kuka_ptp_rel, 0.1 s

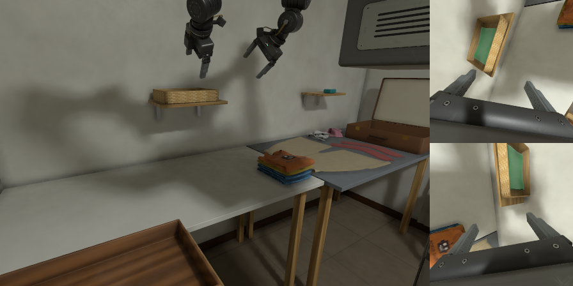R joints 122 14 -124 123 -63 -33 106, 586 -131 1274, 73 4 -68, 68 -2 73, 105. L joints 112 35 -114 116 -42 -25 65, 621 143 1275, 65 -33 -68, -72 3 -70, 105. Torso joints 947. Base. Camera -45 649 1234, 71 -64 -29, -67 -75 0

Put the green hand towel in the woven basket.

R: PTP_REL {A1 -0.10, A2 0.06, A3 -0.01, A4 -0.20, A5 0.12, A6 0.03, A7 -0.27}
L: PTP_REL {A1 -0.08, A2 -0.04, A3 -0.01, A4 -0.21, A5 0.08, A6 0.10, A7 -0.14}
